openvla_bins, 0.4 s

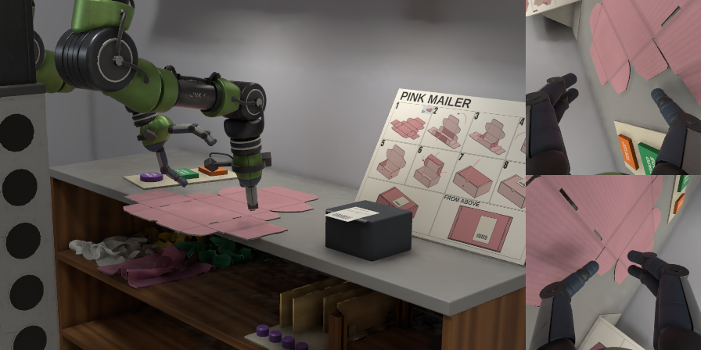R -26 36 1764, 3 53 85, -13 -84 53, 40, tips 0 -30 146, 12 28 146, -12 28 146. L -157 -35 2011, 82 57 -3, -54 80 26, 105, tips 0 64 144, 12 -58 147, -12 -58 147. Base. Camera 476, 0 -98 -21

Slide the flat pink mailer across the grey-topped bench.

52 134 134 87 85 79 81 128 126 129 128 131 129 128 131 129 144 123 144 119 163 107 204 128 127 128 128 128 128 128 128 128 128 128 128
